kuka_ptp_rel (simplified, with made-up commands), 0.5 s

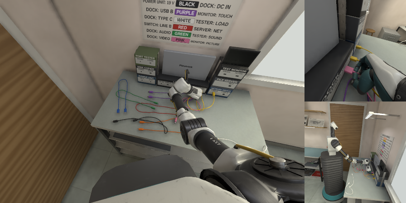R joints 35 8 44 -41 -76 132, 558 -445 821, 39 -23 -89, -46 -89 3, 0, tips 18 38 105, 20 51 107, 6 44 71, -10 40 63, -21 39 57. Torso joints 396. Base. Head -13 52. Camera 71 -21 1490, 58 -13 -80, -22 -98 0

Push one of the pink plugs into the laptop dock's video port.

PTP_REL {A1 0.17, A2 -0.01, A3 -0.01, A4 0.00, A5 -0.13, A6 -0.13}
GRIP(0.1)
SET_thumb({thumb_x -1.7, thumb_y -9.1, thumb_z 7.6})
SET_index({index_x -2.4, index_y 8.2, index_z 8.1})
SET_middle({middle_x 0.1, middle_y 0.2, middle_z -5.7})
SET_ring({ring_x 0.1, ring_y 0.0, ring_z -3.6})
SET_little({little_x -0.7, little_y 1.2, little_z -3.8})
